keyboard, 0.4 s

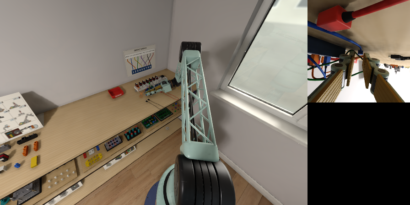R -57 725 937, -93 34 -16, 17 0 -99, 20. Base. Camera 752, 0 68 73, 100 0 0

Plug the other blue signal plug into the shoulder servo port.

> f1 x8
